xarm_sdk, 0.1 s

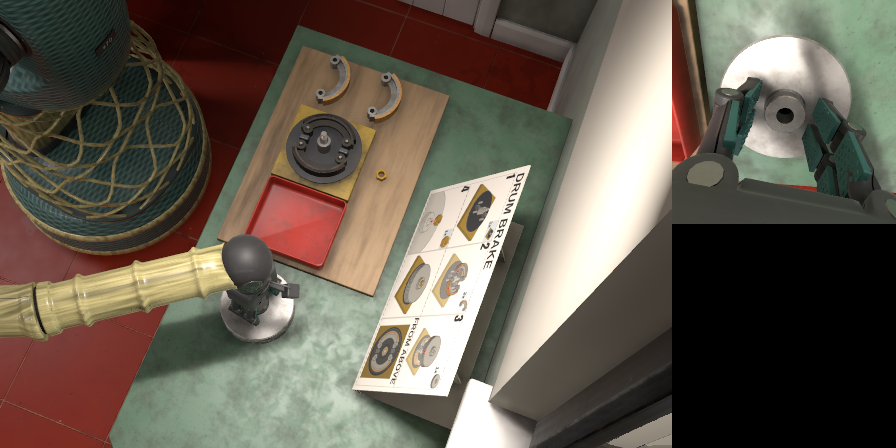R 756 -286 58, 0 1 -100, 0 -100 -1, 54. Camera 1115 -612 1766, -17 29 -94, 85 53 1
arm.set_servo_cartesian([756.3, -286.3, 58.5, -179.6, -0.1, -0.1])
arm.set_gripper_position(412)

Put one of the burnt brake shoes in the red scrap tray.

arm.set_servo_cartesian([752.0, -267.4, 82.0, -178.8, -3.5, 0.9])
arm.set_gripper_position(382)
